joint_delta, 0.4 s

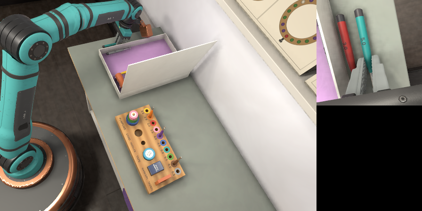R joints -13 22 90 8 84 25, 766 188 795, -30 7 -95, 25 97 0, 10. Camera 230 -516 1743, 43 25 -87, 74 -64 18

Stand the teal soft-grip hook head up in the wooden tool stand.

R500492488498517502490
